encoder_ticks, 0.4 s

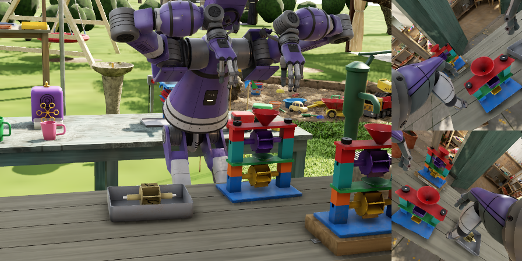R joints 151 46 -91 127 83 -87 80, 449 -101 362, 0 0 -100, 100 2 0, 70, tips 15 4 124, 24 89 126, 7 90 126, -10 40 66. L joints 152 50 -97 126 82 -79 71, 465 111 350, 0 0 -100, -99 13 0, 70, tips 15 -4 124, 23 -89 126, 6 -89 125, -10 -40 66. Torso joints 382. Base. Camera 2097 -772 665, -91 32 -25, 32 95 4
3761,2576,1010,3495,2994,1055,2960,70,15,4,124,24,89,126,7,90,126,-10,40,66,3772,2615,949,3483,2980,1150,2856,70,15,-4,124,23,-89,126,6,-89,125,-10,-40,66,382,0,0,2048

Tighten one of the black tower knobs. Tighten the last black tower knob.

3760,2576,1009,3496,2994,1056,2960,70,15,5,124,24,88,126,6,90,126,-10,40,65,3761,2609,1005,3511,2987,1055,2955,70,15,-4,124,23,-89,126,6,-89,125,-10,-40,66,383,0,0,2048
